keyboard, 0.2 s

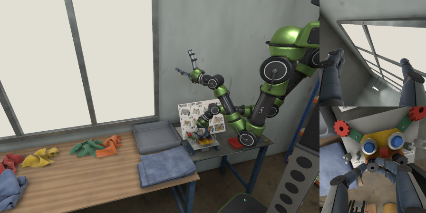R 305 788 1050, 1 100 0, 99 -1 17, 19, tips 0 -21 145, 12 14 145, -12 16 146. L 145 235 1066, -58 -62 53, -46 79 41, 126, tips 0 75 145, 12 -74 147, -12 -74 147. Base. Camera 924, 0 45 89, 100 1 0

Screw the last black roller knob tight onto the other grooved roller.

R> q10 z3 thumb 0 -7 1 index 0 3 1 middle 0 5 1
